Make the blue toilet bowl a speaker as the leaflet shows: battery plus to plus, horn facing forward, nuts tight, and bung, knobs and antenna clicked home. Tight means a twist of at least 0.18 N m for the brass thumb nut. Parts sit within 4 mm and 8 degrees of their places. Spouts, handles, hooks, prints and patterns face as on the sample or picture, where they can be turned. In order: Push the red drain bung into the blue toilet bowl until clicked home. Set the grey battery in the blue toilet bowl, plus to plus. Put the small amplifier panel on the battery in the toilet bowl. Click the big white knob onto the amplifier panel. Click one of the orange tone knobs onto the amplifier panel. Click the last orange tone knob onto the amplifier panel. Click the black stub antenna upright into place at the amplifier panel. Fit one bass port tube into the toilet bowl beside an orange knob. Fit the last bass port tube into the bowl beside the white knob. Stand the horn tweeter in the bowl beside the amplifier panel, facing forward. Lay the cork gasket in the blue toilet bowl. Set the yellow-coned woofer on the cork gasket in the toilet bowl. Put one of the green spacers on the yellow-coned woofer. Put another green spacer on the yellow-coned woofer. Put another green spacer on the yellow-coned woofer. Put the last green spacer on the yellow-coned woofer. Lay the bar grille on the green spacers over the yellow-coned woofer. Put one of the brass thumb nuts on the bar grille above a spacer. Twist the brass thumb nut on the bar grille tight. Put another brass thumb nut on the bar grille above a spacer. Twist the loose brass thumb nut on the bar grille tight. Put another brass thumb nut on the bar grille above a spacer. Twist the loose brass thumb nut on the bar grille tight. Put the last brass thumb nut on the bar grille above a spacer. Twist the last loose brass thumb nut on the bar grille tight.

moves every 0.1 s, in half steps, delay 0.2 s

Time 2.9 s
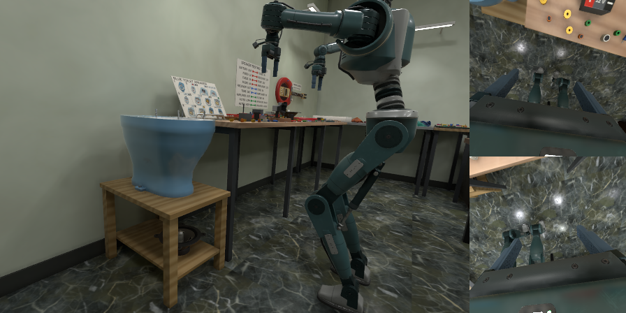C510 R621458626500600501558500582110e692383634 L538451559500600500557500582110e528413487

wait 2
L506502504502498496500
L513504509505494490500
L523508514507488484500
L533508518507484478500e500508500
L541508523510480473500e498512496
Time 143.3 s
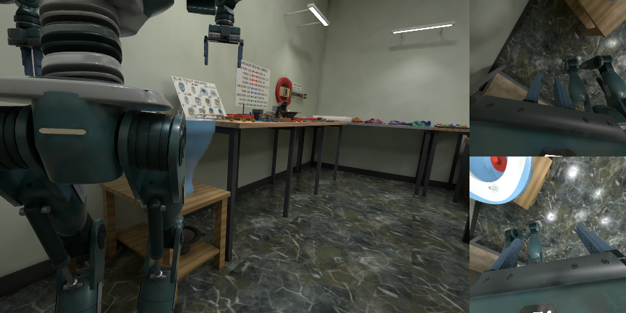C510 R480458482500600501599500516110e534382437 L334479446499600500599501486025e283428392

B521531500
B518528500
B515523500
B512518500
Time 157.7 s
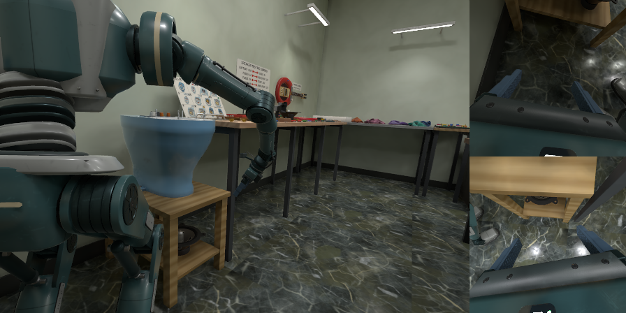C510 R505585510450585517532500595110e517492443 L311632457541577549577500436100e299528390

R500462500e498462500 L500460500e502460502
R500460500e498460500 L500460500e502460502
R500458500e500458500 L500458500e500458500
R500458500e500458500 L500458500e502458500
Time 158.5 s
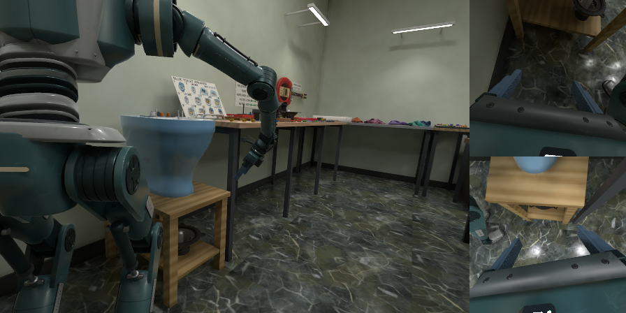C510 R505567510450585517532500595110e517474443 L310614457541577549577500436100e299509390

R500460500e500460500 L500460500e502460502
R500458500e500458500 L500460500e500460500
R500462500e500460502 L500460500e502460502
R500460500e498460502 L500460500e502460502
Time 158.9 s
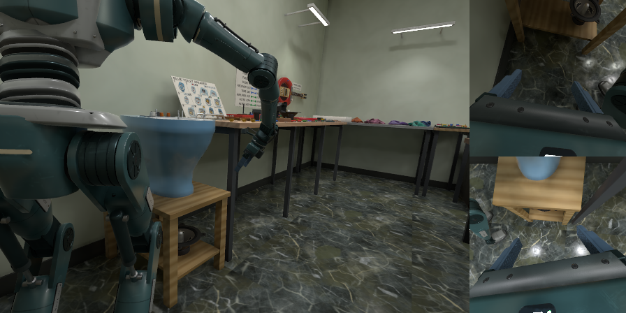C510 R505558510450585517532500595110e517465443 L310605457541577549577500436100e299500390

R500460500e498460500 L500460502e502460502
R500460500e500460500 L500460502e502460502
R500466500e496466502 L502466500e506464506
R500476500e494474504 L502476500e511470511
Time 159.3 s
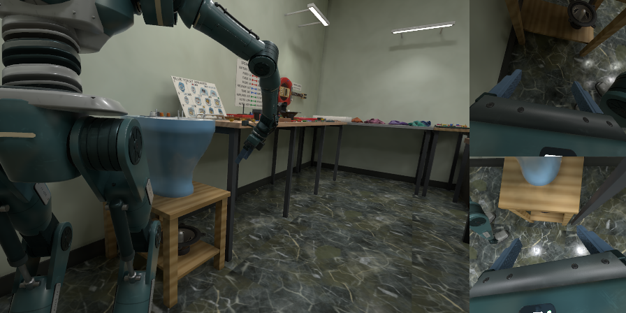C510 R505548510450585517532500595110e517457443 L310595457541577549577500436100e299492390

R500488500e496484504 L502486500e508484507
Re500494502 Le500494500
hold
hold
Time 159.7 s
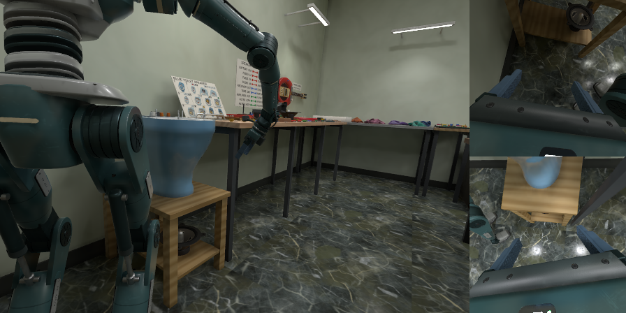C510 R505546510450585517532500595110e516453443 L311593458541577549577500436100e301488392

hold
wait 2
Le512506495
hold
Le523510491
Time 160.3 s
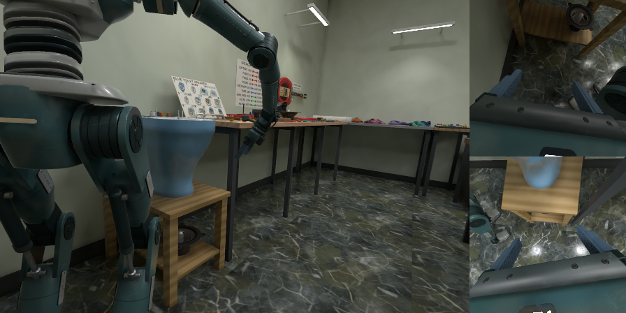C510 R505546510450585517532500595110e516453443 L311592458541577549576500436100e301488391

R500498500 L498498502500498500460
R500484498498504498500 L500486504500496500460e505500482
R498464494498510494500 L497468512500494500460e486490473
R497438490499516492500 L497444522500490502460
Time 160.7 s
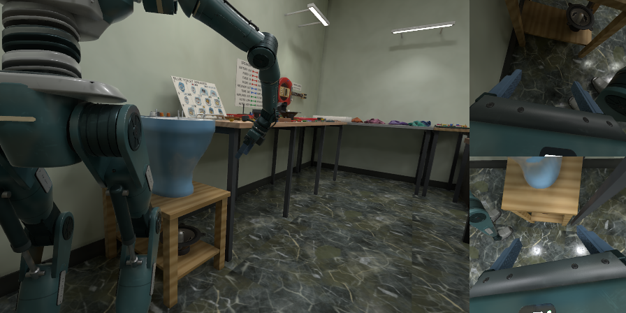C510 R505546510450585517532500595110e517451443 L311592458541577549577500436093e304489389

R495416486497522490500 L498424532498486502466
R493402484495526488500 L502410536498486502500
R491400481493526489500 L502406536498484500500
R491400481491528489500 L504406536498482498500e447452488
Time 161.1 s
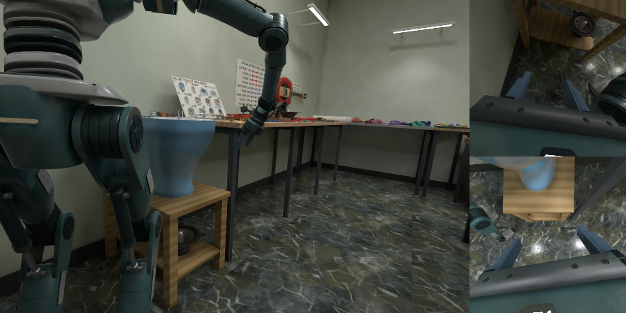C510 R505531507459589521545499589110e525432436 L310579463536578552582501443057e292481382

R491400481491528489500 L504406536498482498500e475470480
R485400481491528489500 L502404538498482500500e494484476
R477398480491530489500 L499402540498482502500e501494478
R467400482489532491500 L497402540498482502500e507500484
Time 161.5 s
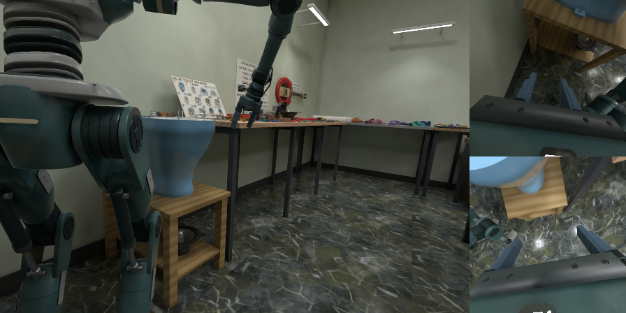C510 R503509503472593523562499578110e527412429 L311558471530578555588500453045e285473378

R459404481487532491500 L498402538498482500500e506504494
R449412483487532491500 L500402538498482500500
R439418484487532491500 L499402540498482500500
R427426485486532493500 L499402540498482502500
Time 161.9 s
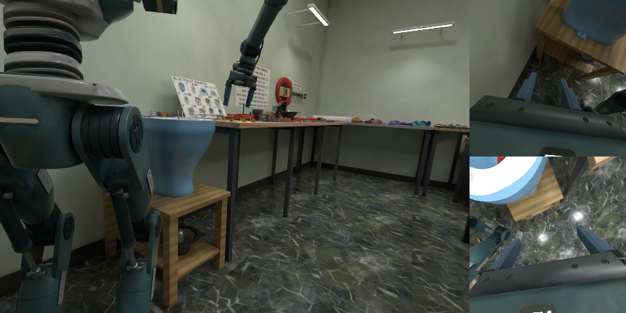C510 R494486498487597519580499559110e525399425 L311534480521580557594500466045e286473377

R419432487484532495500 L502402538496482502500
R429448489486526495500e511578541 L502416532498486500500
R444466492490520497500e511626543 L500438524498490500500
R456476493492516499500e499672548 L501452518498492500500
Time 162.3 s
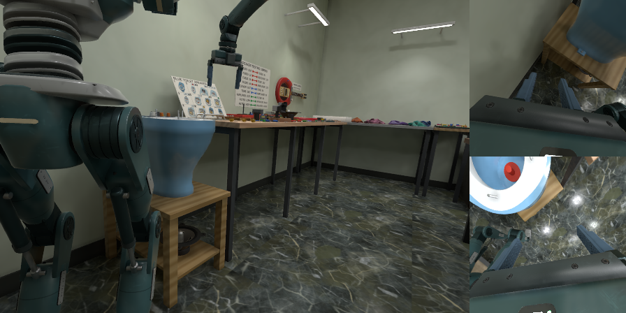C510 R480472496495599512591500542110e526406430 L311516487513581558597500477045e285475383

R460478495492516499500e476662563 L501456518500492500500
R454476497492516497500 L501450520500492500500
R442470494490516497500 L500440524498490500500
R436466494490518497500e457524581 L502430528498488500500
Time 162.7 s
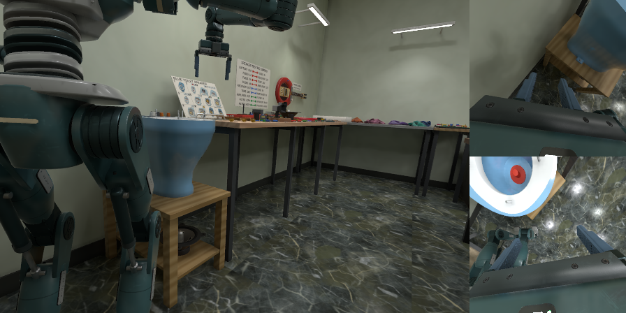C510 R471466494498600507595500530110e523436443 L311505491509581558599500484045e285476390

R444470494490516497500e472480564 L502424530498488500500
R458476495492514497500e481466547 L502418532498486500500
R474484496496508500500e488476527 L500428528498488500500
L501446520498492500500
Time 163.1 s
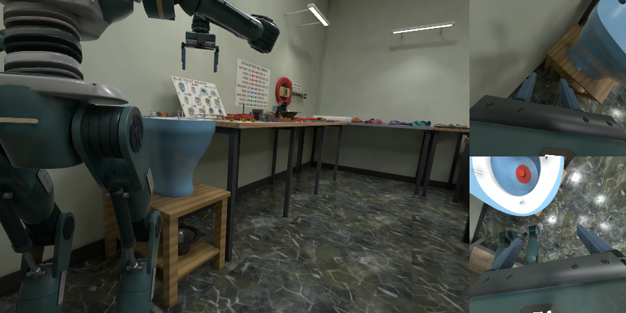C510 R459460493501600501598499518110e515437457 L312489497504582557600500493045e284475404

L501470510500494500500
R500500500 L502490504500498500500
L500500500
hold
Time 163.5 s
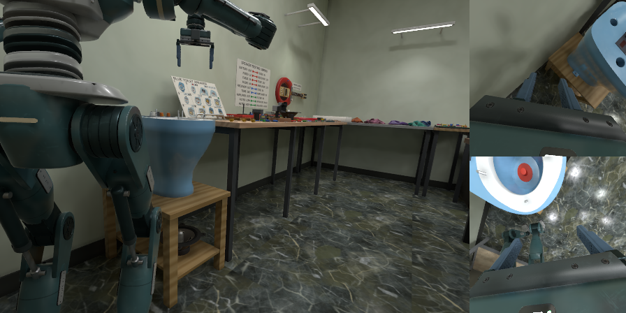C510 R456458493501600500599499516110e515435458 L312479501500582557600500499045e284474412

hold
B499498500
B496494500
B492488500
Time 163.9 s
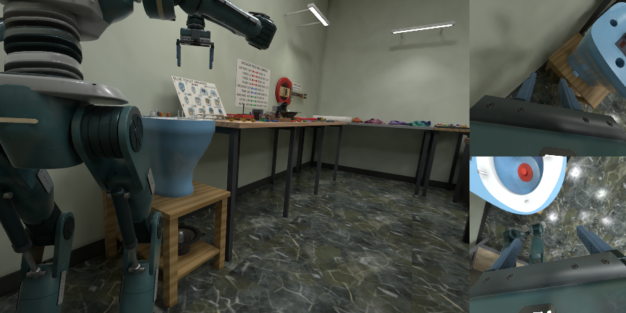C510 R456458493501600500599499516110e515435458 L312480501501583556600500499045e284474412

B488482500
B485476499
B482472499
B480468499
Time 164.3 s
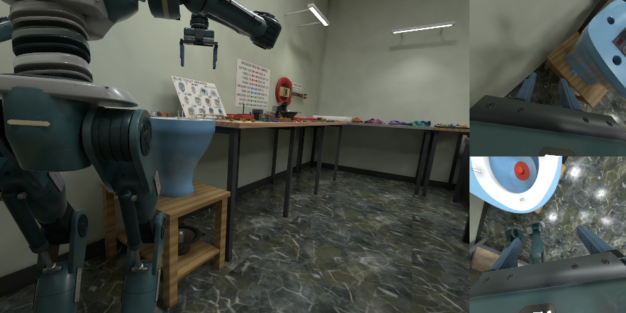C510 R463458490501600500599499516110e523435455 L318480498501583556600500499045e292474409

B478466500
B477465500
B477465499
B477465499
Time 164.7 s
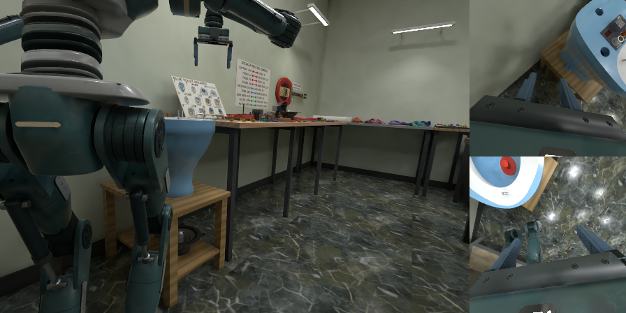C510 R478458483501600500599499516110e539435448 L334480491501583556600500499045e308474402

B478466499
B480468500
B483472500
B485477500
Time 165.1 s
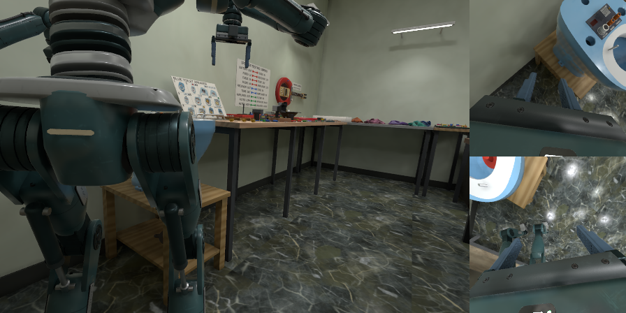C510 R495458476501600500599499516110e555435440 L350480484501583556600500498045e324474395

R498500500 B488482499
B491487499
B495493500
B499497500
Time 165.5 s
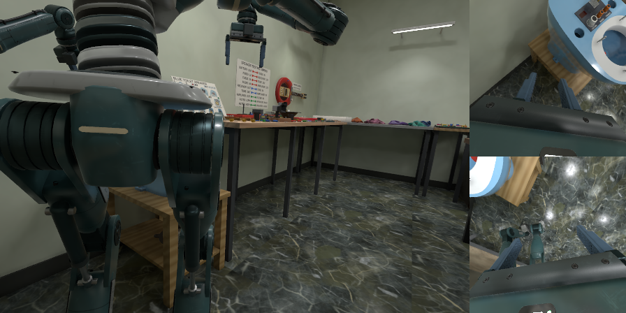C510 R506458471500600500599499516110e564435436 L362479479501583556600500498045e333474391

B502496500
B503491500
B504486500
B505481500
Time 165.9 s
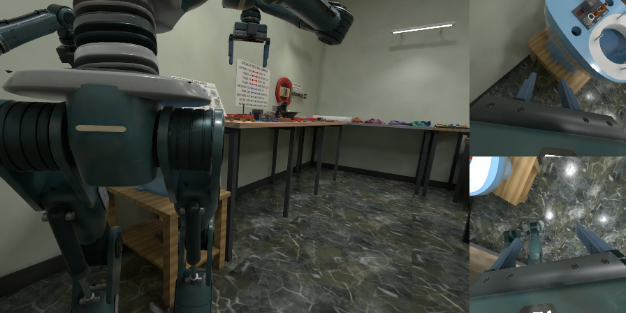C510 R507458471501600500599499516110e567435437 L363480480501583556600500498045e335474392

B507476500
B508472500
B509469500
B509467500
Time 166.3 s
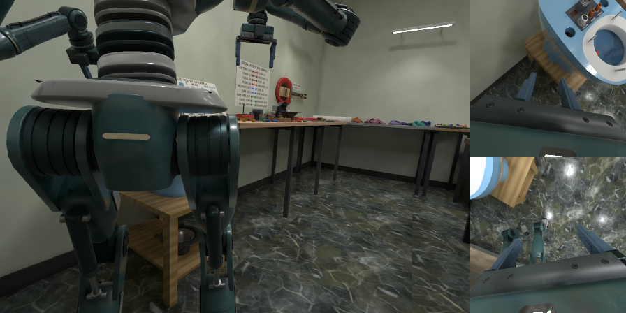C510 R516458475501600500599499516110e576435441 L371480484501583556600500498045e345474396

B510465500
B511464500
B511463501
B511463501
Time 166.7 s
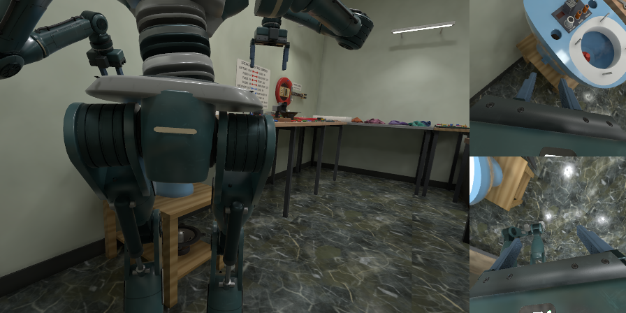C510 R531458482501600500599499516110e590435447 L387480491501583556600500498045e359474403

B510464500
B510466500
B510468500
B509470500
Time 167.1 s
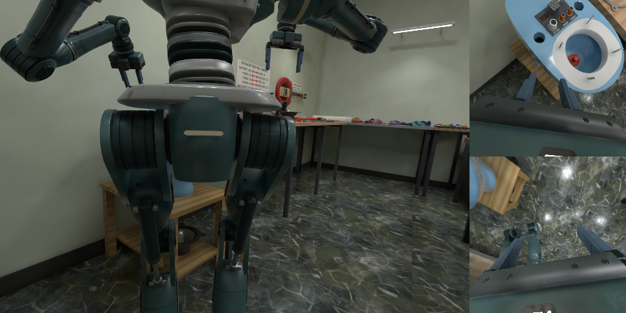C510 R544458488501600500599499516110e605435454 L400480497501583556600500498045e374474409

B507473500
B506478500
B505483500
B504487500
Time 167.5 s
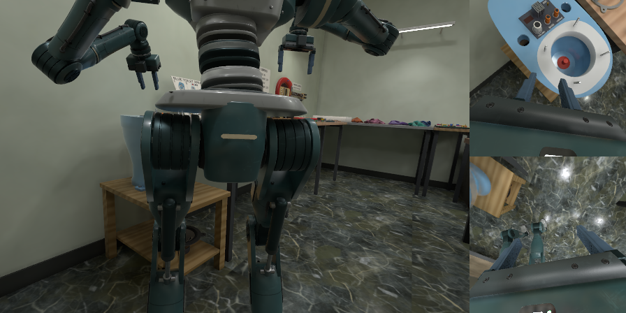C510 R557458494500600500599500516110e616435459 L413479503501583556600500498045e385474414

B503491500
hold
B502498500
B505496500
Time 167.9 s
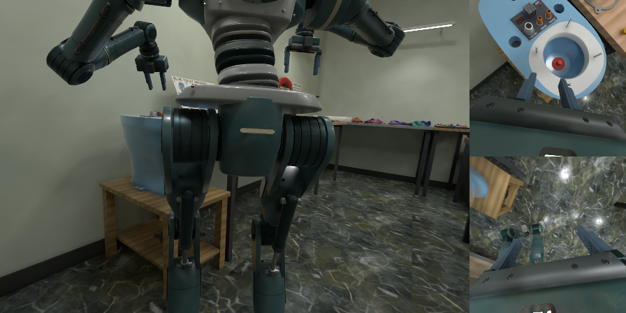C510 R561458496500600500599500516110e620435461 L417479505501583556600500498045e388474416

B509492500
B512488500
B516485500
B519482500
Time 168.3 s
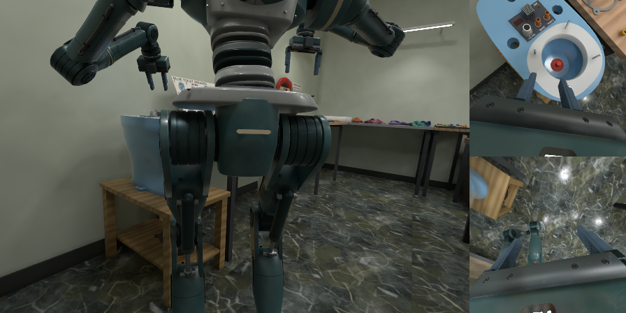C510 R563458499501600500599499516110e622435465 L418480508501583556600500498045e391474420

B523479500
B526477500
B528474500
B531471501
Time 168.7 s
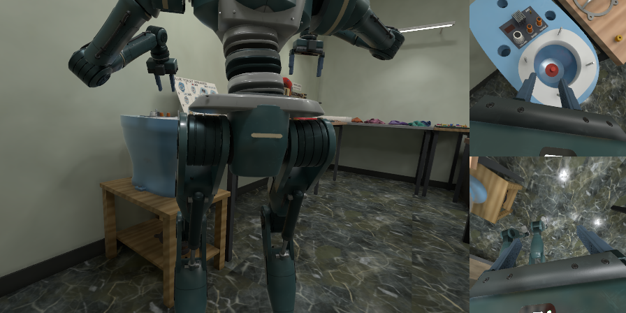C510 R569458509501600500599499516110e629435476 L425480517501583556600500498045e398474431

B533469501
B536468500
B537466500
B539464500
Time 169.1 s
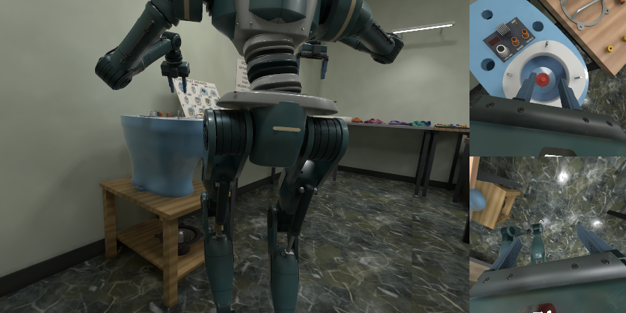C510 R580458525501600500599499516110e640435492 L435480533501583556600500498045e409474447

B540462500
B541462500
B543461501
B543461501
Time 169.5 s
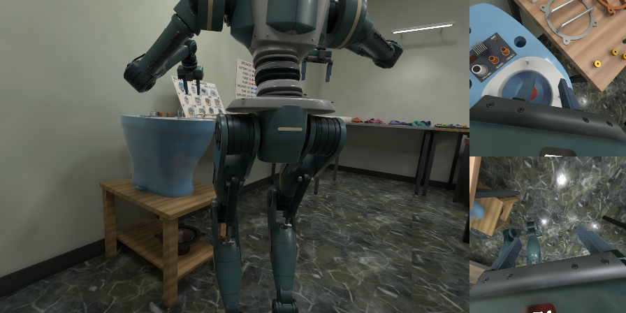C510 R593458544501600500599499516110e653435512 L448480552501583556600500498045e422474466

B543461500
B542461500
B542461500
B541462501
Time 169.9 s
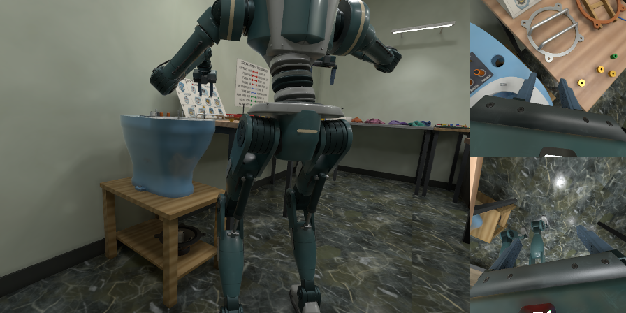C510 R607458565501600500599499516110e667435533 L462480573501583556600500499045e436474487

B540463500
B539465500
B537466500
B535468501
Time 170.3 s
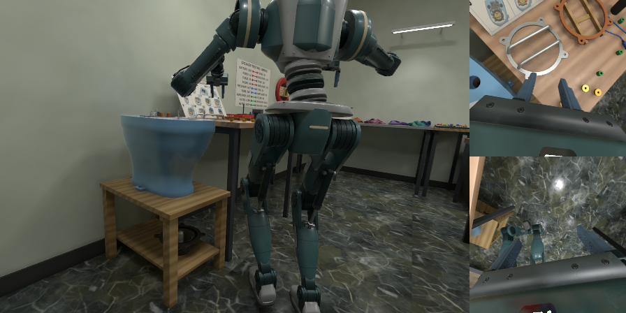C510 R620458585501600500599499516110e680435553 L475480593501583556600500499045e449474507

B533470500
B530472500
B527475500
B524477501
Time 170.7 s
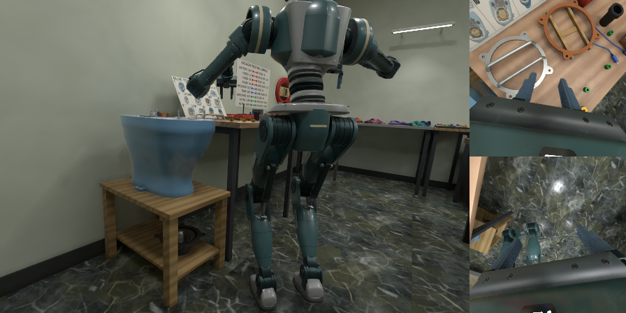C510 R631458602501600500599499516110e691435569 L486480610501583556600500499045e460474523

B521480500
B518483500
B515487500
B512490500
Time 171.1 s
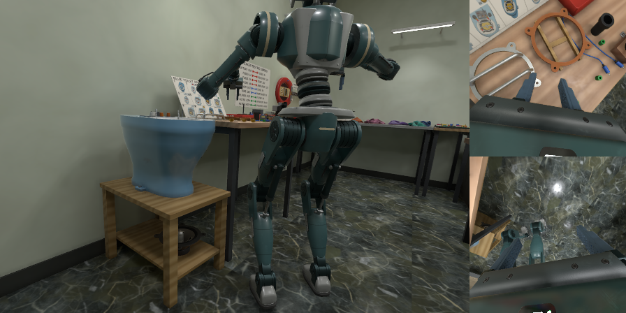C510 R639458614501600500599499516110e698435580 L494480621501583556600500499045e467474534

B508493500
B504496500
hold
hold
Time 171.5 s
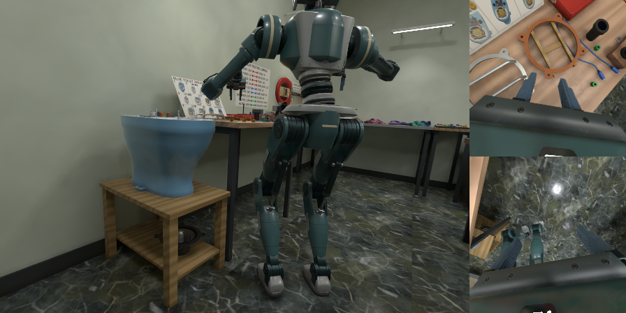C510 R642458619501600500599499516110e701435584 L497480627501583556600500499045e470474538

hold
hold
hold
Le474472496
Le448444493
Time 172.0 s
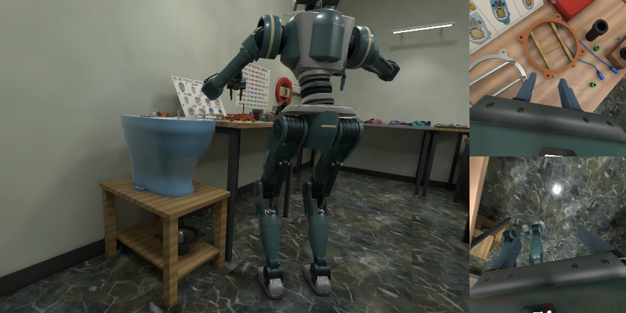C510 R642458619501600500599499516110e701435584 L497480627501583556600500499045e470474538

Le444432494
Le450432495
L502498500e458432497
Le464434500
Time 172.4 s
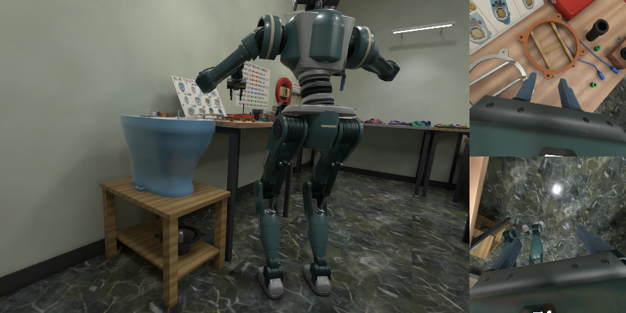C510 R642458619501600500599499516110e701435584 L497480627500583556600500499045e459461537

Le470438500
Le474442500
Le480446503
L500500502e484450505
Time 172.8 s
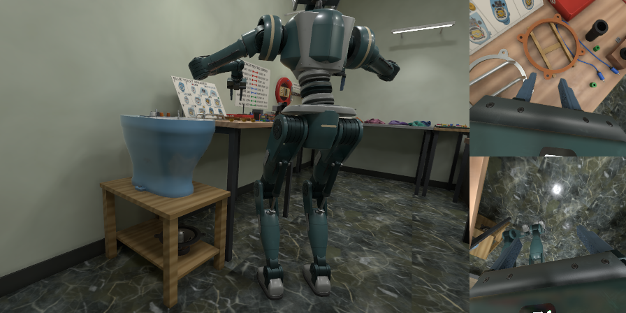C510 R642458619501600500599499516110e701435584 L498480627501583556600500499045e452448537

L500500502500502500500e488454505
Le490456505
Le492464503
Le494468504
